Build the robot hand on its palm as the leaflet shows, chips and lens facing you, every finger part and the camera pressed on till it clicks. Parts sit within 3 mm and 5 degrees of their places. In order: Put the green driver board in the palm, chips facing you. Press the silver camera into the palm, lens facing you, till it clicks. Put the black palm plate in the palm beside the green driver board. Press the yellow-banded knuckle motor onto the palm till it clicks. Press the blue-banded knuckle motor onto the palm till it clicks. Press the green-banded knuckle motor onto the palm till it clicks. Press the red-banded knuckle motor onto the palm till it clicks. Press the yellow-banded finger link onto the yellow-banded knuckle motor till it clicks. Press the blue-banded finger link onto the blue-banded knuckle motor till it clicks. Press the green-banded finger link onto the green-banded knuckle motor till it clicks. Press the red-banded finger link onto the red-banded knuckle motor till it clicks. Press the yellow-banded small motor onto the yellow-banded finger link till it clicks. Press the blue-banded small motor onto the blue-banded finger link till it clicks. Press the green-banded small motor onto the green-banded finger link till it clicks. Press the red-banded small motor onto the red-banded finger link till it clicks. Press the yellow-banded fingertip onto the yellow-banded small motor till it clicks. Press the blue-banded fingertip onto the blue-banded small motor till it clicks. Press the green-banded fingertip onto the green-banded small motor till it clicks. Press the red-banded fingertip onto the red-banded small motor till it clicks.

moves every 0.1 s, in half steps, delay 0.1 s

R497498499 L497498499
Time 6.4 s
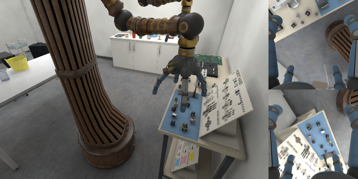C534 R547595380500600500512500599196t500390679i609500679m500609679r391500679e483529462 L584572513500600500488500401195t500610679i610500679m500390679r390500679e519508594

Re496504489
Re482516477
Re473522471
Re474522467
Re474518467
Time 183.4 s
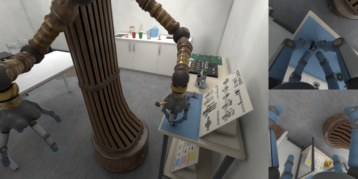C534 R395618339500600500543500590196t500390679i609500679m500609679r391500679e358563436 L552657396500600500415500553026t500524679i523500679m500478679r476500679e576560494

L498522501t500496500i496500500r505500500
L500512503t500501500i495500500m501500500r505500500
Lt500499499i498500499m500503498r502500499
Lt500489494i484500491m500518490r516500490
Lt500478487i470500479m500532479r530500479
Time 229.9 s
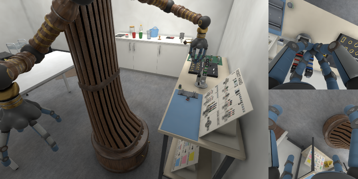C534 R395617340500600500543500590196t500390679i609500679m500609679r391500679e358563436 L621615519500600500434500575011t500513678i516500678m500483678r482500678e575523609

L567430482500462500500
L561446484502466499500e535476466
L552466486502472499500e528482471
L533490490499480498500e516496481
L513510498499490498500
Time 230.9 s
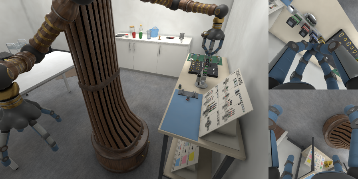C534 R395617340500600500543500590196t500390679i609500679m500609679r391500679e358563436 L643599514500600500409500543011t500513678i516500678m500483678r482500678e585518599

L491520502
L493520500
L497516502
L498518501
L497518500
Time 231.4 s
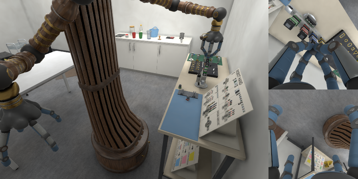C534 R395617340500600500543500590196t500390679i609500679m500609679r391500679e358563436 L642603514501600500410500543011t500513678i516500678m500483678r482500678e584521599

L496524501i461500470r538501472
L497526500
L497520500
L496518501
L496506501
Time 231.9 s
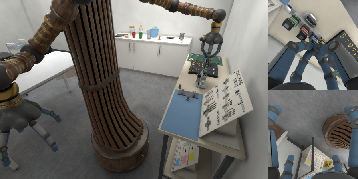C534 R395618340500600500543500590196t500390679i609500679m500609679r391500679e358563436 L642605514501600500409501542011t500513678i515500678m500483677r482500678e584522599

L496496501
L496494501
hold
L496494501t500476483i464500473m500534475r536500474
Lt500475483i463500472m500535474r537500473
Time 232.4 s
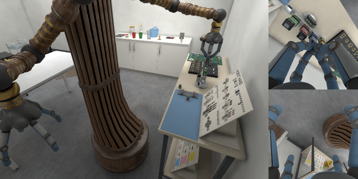C534 R395617340500600500543500590196t500390679i609500679m500609679r391500679e358563436 L642605514501600500409500543011t500513678i515500678m500483678r482500678e584522599

Lt500480487i469500479m500529481r530500480
L497496500t500493496i489500494m500511494r511500494
Lt500501500i501500500m500499500r499500500
L496498501t500501500r499500500
Lt500502499i501500499m500499499r499500499e503492500
Lt500502499i502500499m500499499r499500499
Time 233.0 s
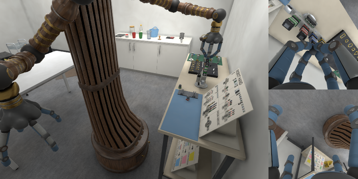C534 R395617340500600500543500590196t500390679i609500679m500609679r391500679e358563436 L642605514501600500409501542016t500515678i518500679m500480679r480499679e583522599

Lt500507500i506501499m500496499r495501499
Lt500507501i507501500m500494500r494501500
L497490500t500507501i506500501m500494501r494501501
L497474500t500509501i508500501m500491501r492500501
L486462495500504500500m500495501r495500501
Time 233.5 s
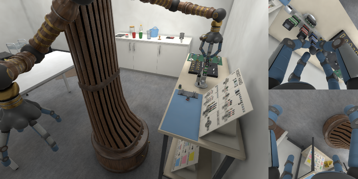C534 R395617340500600500543500590196t500390679i609500679m500609679r391500679e358563436 L642603514501600500410501543031t500524678i525500679m500473678r473500678e584521599

L460462487500508500500m500498500r498500500
L433478478500514500500
L413512471500518500500e490508510
L405542467501520502500e491524502
L407556467501520502500e492534496
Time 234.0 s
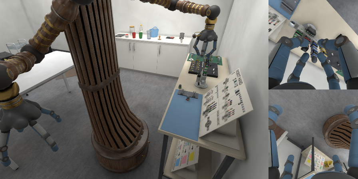C534 R395617340500600500543500590196t500390679i609500679m500609679r391500679e358563436 L626600508501600500415501553041t500530679i530500679m500470679r470500679e582520602

L411564469498520501500e490540493
L413570471498518501500e488542494
L417576473501518502500e492544486
L421580475501516502500e493548480
L429586476498514501500e490550483
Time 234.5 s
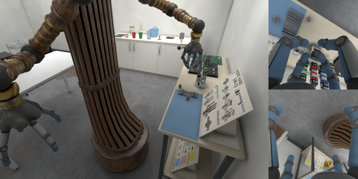C534 R395617340500600500543500590196t500390679i609500679m500609679r391500679e358563436 L602620500501600501426500568041t500530679i530500679m500470679r470500679e580530600

L436594478498514501500
L451594485500510500500
L474584492500506500500
L489568498
L497548502
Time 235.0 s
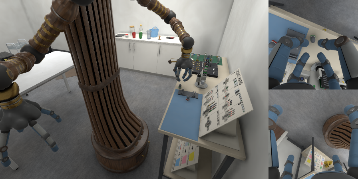C534 R395617340500600500543500590196t500390679i609500679m500609679r391500679e358563435 L590645495500600501433499574041t500530679i530500679m500470679r470500679e577545594

L498526501
L498508501499500498500
hold
hold
hold
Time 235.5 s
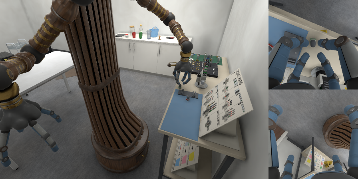C534 R395617340500600500543500590196t500390679i609500679m500609679r391500679e358563435 L590650495500600500433500574041t500530679i530500679m500470679r470500679e575548593

hold
L500500503
hold
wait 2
L500510500t500495500i495500500m500504500r504500500
L499524498500502500500
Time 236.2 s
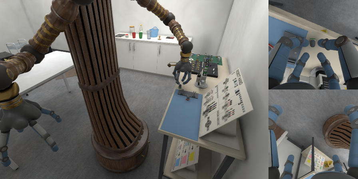C534 R395617340500600500543500590196t500390679i609500679m500609679r391500679e358563435 L590650496500600500433500574041t500530679i530500679m500470679r470500679e575548593

L497532500t500495500i495500500m500504500r504500500e500508490
L498532501t500495500i494500500m500505500r505500500
L500528500t500495500i495500500r505500500
L497522500t500495500i494500500m500505500r505500500
Lt500495500i494500500m500505500r505500500
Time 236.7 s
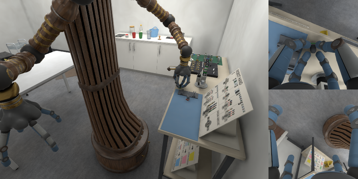C534 R395617340500600500543500590196t500390679i609500679m500609679r391500679e358563436 L590658495500600500434500575027t500522679i523500679m500476679r476500679e574551591

L498502501t500495500i494500500m500505500r505500500
Lt500495500i494500500m500505500r505500500
Lt500495497i492500495m500507496r507500496
L498496501t500485490i477500485m500522486r522500486
L500484500t500475482i464500472m500535474r535500474
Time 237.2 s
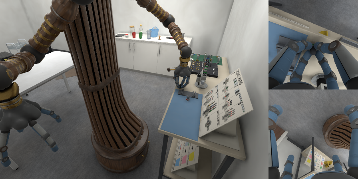C534 R395617340500600500543500590196t500390679i609500679m500609679r391500679e358563436 L590660495500600500433500575017t500517679i517500680m500481679r481500679e574552591

L501466502t500473481i461500470m500538471r538500471
L504446502500496500500t500474482
L507426500498492501500
L520412500500484500500e514466512
L530406500501476502500e516466508
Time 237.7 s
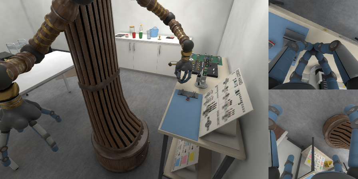C534 R395617340500600500543500590196t500390679i609500679m500609679r391500679e358563436 L591646495500600499430501571014t500515678i515500678m500482678r482500678e575547594

L539408498501470502500e514474505
L543412497500464500500e511480502
L548418497500460500500e513482498
L550422497500458500500e515484494
L553426497500456500500e516486491
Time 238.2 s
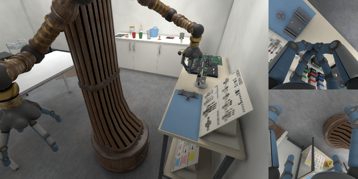C534 R395617340500600500543500590196t500390679i609500679m500609679r391500679e358563436 L602624495500600500413500549014t500515678i515500678m500482678r482500678e578540595

L558430497500454500500e518486487
L560434497500452500500e518486484
L560438497500450500500e520486480
L560444497500448500500i463500472m499538472r538499471e520486480
L560452497500448500500
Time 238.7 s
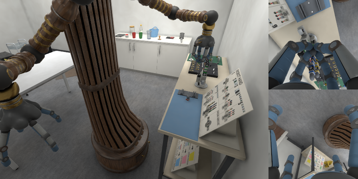C534 R395617340500600500543500590196t500390679i609500679m500609679r391500679e358563436 L618605494500600500400500506014t500515678i515500678m500482678r482500678e583536592

L556464498502454499500
L548480497502462499500
L530500500500476497500
L511514502499490498500
L501512502
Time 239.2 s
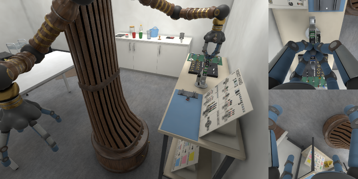C534 R395617340500600500543500590196t500390679i609500679m500609679r391500679e358563436 L632598493499600500406499467014t500515678i515500678m500482678r482500678e587535586

hold
L497498500500500497500
hold
hold
L497510500
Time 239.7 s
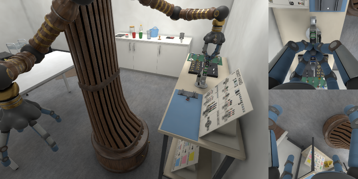C534 R395617340500600500543500590196t500390679i609500679m500609679r391500679e358563436 L633599493500600500406500466014t500515678i515500678m500482678r482500678e587536586

L496520498502498499500
L496520498e502502493
L497516500
L498516501
L496520501t500475483m498538471
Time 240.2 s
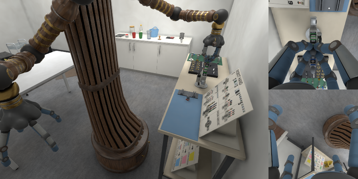C534 R395617340500600500543500590196t500390679i609500679m500609679r391500679e358563436 L633604492501600501406501465014t500515678i515500678m500482678r482500678e587537585

L496524501
L497528502
L497522502t500474482i462500471m500538472r538500472
L496520501
L497508502
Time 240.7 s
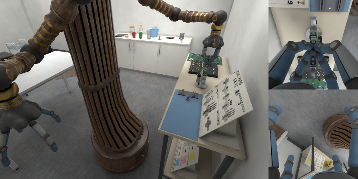C534 R394618340500600500543500590196t500390679i609500679m500609679r391500679e358563436 L633605492502600500406502465014t500515678i515500678m500482678r482500678e586539585

L497498502
L496496501
L496496501
hold
hold
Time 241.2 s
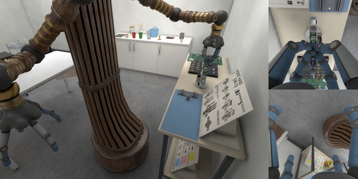C534 R395617340500600500543500590196t500390679i609500679m500609679r391500679e358563436 L633605492501600501406501465014t500515678i515500678m500482678r482500678e586539585

Lt500480487i470500480m500530480r530500480
Lt500493496i489500494m500511494r511500494
L496498501t500501500i501500500m500499500r499500500
Lt500501500i501500500m500499500
Lt500502500i501500500m500499500r498500500
Lt500502499i501500499m500499499r498500499
Lt500505500i505500499m500497499r496500500
Lt500505500i506500499m500496499
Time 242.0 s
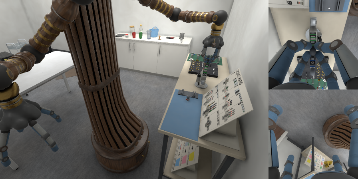C534 R395617340500600500543500590196t500390679i609500679m500609679r391500679e358563436 L632605492501600500406501465020t500518678i518500679m500478679r479500678e586539585

L498490501t500506501i507500501m500494500r496500501
L498474501t500508501i509500501m500492501r493500500
L491466492500504500500t500507501m500495501r494500500e512480499
L473466475500508500500e516480488
L452484456501514502500e515496476
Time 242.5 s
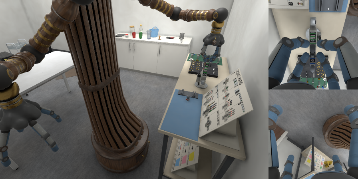C534 R395617340500600500543500590196t500390679i609500679m500609679r391500679e358563436 L632600491501600500406501466039t500528679i528500678m500470679r472500678e587536585

L438518442500520500500e510516467
L432548436500520500500e505530461
L433560438500520500500e503532458
L438566442498520501500
L441572445498518501500
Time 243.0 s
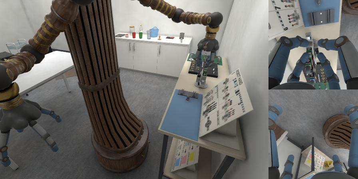C534 R395617340500600500543500590196t500390679i609500679m500609679r391500679e358563436 L616607476501600501402501483041t500530679i530500679m500470679r470500679e589540576

L441576449498518501500
L444580449498518501500e493536458
L448584451500516500500e493534458
L452586456499514498500e489538458
L458586464497512500500e485538466
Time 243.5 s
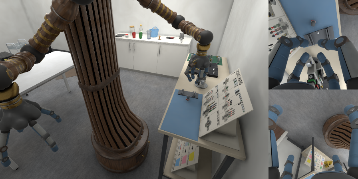C534 R395617340500600500543500590196t500390679i609500679m500609679r391500679e358563436 L600629461500600501400500500041t500530679i530500679m500470679r470500679e588551563

L471578475497508500500e485532474
L482562486497506500500
L492542496
L497524502
L500508503
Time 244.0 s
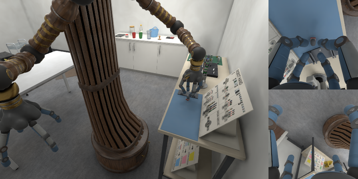C534 R395618339500600500543500590196t500390679i609500679m500609679r391500679e358563436 L593649454500600500400500507041t500530679i530500679m500470679r470500679e584559556

hold
L498498501500500500500
hold
L498504501t500494500i496500500m500505500r505500500
L500516503
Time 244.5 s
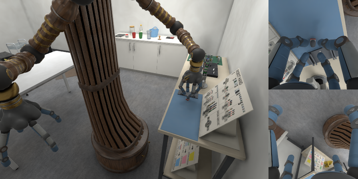C534 R395618340500600500543500590196t500390679i609500679m500609679r391500679e358563436 L593650454500600500400500507041t500530679i530500679m500470679r470500679e584560556

L500528503t500494500i496500500m500505500r505500500
L498534501t500494500i495500500m500505500r505500500
L498532501t500495500i495500500m500505500r505500500
L500526503t500494500i495500500m500505500r505500500e496504495
L498516504t500494500i495500500m500506500r505500500
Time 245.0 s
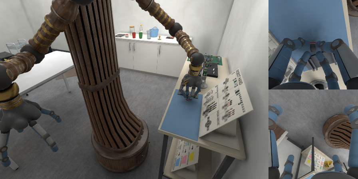C534 R395618340500600500543500590196t500390679i609500679m500609679r391500679e358563436 L593657454499600500400499507024t500520679i524500679m500477679r477500679e582563555

L500506503t500494500i495500500m500506500r505500500
Lt500500499i495500500m500501500r506500500
Li494500500m500500499r501500500
Lt500492496i493500496m500510495r508500495
L498494501t500481490i478500486m500526485r523500485
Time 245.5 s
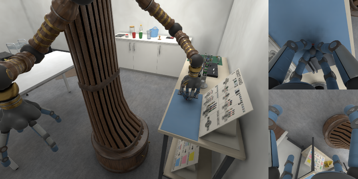C534 R395618340500600500543500590196t500390679i609500679m500609679r391500679e358563436 L593659454500600500400500507019t500518679i519500680m500479680r481500680e582563554

L500480503t500472483i466500474m500538474r537500473
L500456503t500471480i462501470m500542468r540500469
L501430504r539499470e518474511
L507412510500498500500i463502472e523464517
L517400522500494500500e522460526
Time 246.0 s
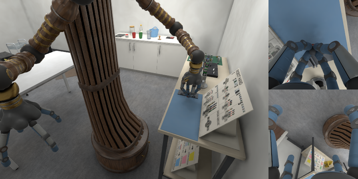C534 R395618339500600500543500590196t500390679i609500679m500609679r391500679e358563436 L593650454500600500400500507014t500514678i517499678m500481679r483501678e584560556

L527394532500492500500e521458534
L536396541501492502500e519458538
L541402547501490502500e515456539
L544406552501488502500e511456542
L548410557501486502500e508456544
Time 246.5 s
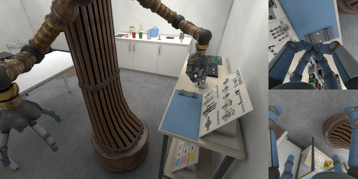C534 R395618340500600500543500590196t500390679i609500679m500609679r391500679e358563436 L600625462500600499400500501014t500514678i517499678m500481679r483500678e588549567

L550416560501484502500e507458545
L554420562501484502500e504458545
L558424567501484502500e501458544
L560430570502484499500t500473482i463502471m499542469r539498470e498460544
L562436571502484499500e494464542
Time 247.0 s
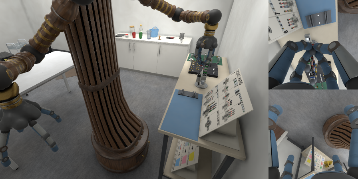C534 R395617340500600500543500590196t500390679i609500679m500609679r391500679e358563436 L616600479500600499401500485014t500514678i517499678m500481679r483500678e589537580

L564450574500482500500e492468539
L569470578501480502500e489474538
L562498571501482502500e486490531
L543532550502488499500e484510519
L522550529500494497500e486520508
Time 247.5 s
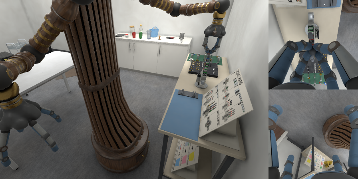C534 R395617340500600500543500590196t500390679i609500679m500609679r391500679e358563436 L634590500499600500405499469014t500514678i517499678m500481679r483501678e586530591

L508542511
L500524503i463503471r539497470
L497510500
hold
hold
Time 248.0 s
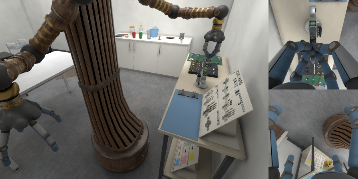C534 R395617340500600500543500590196t500390679i609500679m500609679r391500679e358563436 L638599503500600500406500466014t500514678i517499678m500481679r483500678e584534592

L494510499502504499500
L493520498503508498500
L493520498503508498500
L497516500r539496470
L497516500
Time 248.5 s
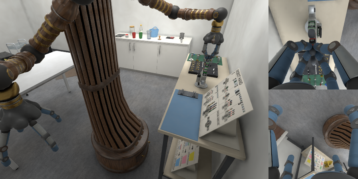C534 R395617340500600500543500590196t500390679i609500679m500609679r391500679e358563436 L637602503501600501404502471014t500514678i517499678m500481679r483500678e584535592

L496518501
L496526501
L496528501
L496522501t500472481i463501472r539500471
L496520501
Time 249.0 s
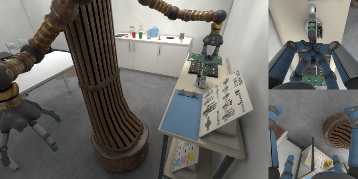C534 R395618340500600500543500590196t500390679i609500679m500609679r391500679e358563436 L637605503502600502404503471014t500514678i517499678m500481679r483500678e583537591

L496508501
L496498501e504492502
L496496501
L496496501
hold
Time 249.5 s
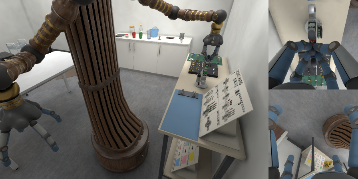C534 R395617340500600500543500590196t500390679i609500679m500609679r391500679e358563436 L637605503502600502404502471014t500514678i517499678m500481679r483500679e583536591

hold
Lt500478486i471501480m500533479r531500479
Lt500492496i489500494m500512494r511500494
L496498501t500501500i501500500m500499500r499500500
Lt500501500i501500500m500499500r499500500
Lt500502499i501500499m500499499r498500499
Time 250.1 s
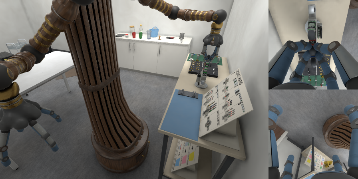C534 R395617340500600500543500590196t500390679i609500679m500609679r391500679e358563436 L637605503502600502404502471016t500515679i518498679m500479680r482500679e583536592

Lt500502499i501501499m500499499r498500499
Lt500507500i505501499m500496499r495500500
Li507502500m499496499
Lt500505501i505501501
L498492501t500505500i504501501m500497500r496500500
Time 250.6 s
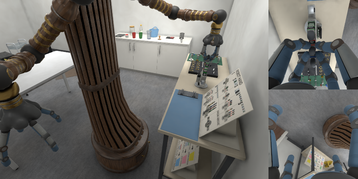C534 R395617340500600500543500590196t500390679i609500679m500609679r391500679e358563436 L637605503501600502404502471027t500522679i523499678m500475679r477500679e583536592

L498478501t500509500i508500501m500492500r491500500
L495462506t500514500i513500500m500487500r486500500
L486446521t500516500i517500500m500484500r483500500
L475438539t500513500m500487500r486500500
L460446563m500493500e468476557
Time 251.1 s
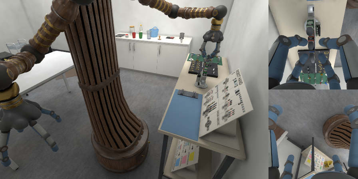C534 R395617340500600500543500590196t500390679i609500679m500609679r391500679e358563436 L636597505502600502404502471055t500537679i537500678m500462678r464500679e583533594

L449458581e450482573
L444472592500500503500e435492577
L443484593e427496576
L443492593500500503500e420496573
L442502592e420470576
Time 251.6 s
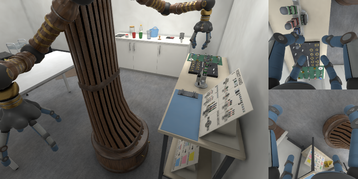C534 R395617340500600500543500590196t500390679i609500679m500609679r391500679e358563436 L623587527502600501404502471070t500545679i544500679m500455678r455500679e568529614

L442510592500500503500e414460575
L444516588e410478563
L454524572
L469530551
L482528526
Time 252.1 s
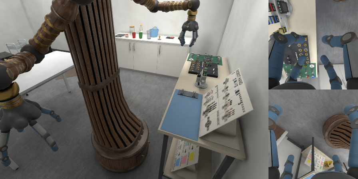C534 R395617340500600500543500590196t500390679i609500679m500609679r391500679e358563436 L608590550501600500404501471070t500545679i544500679m500455678r455500679e544525632

L493522508
L500510500
hold
hold
hold
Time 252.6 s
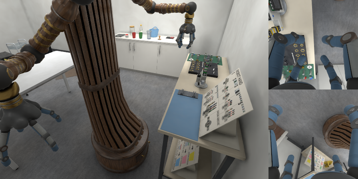C534 R395617340500600500543500590196t500390679i609500679m500609679r391500679e358563436 L606595554500600500404501471070t500545679i544500679m500455678r455500679e539527633

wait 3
L498500497
hold
hold
L500498500
hold
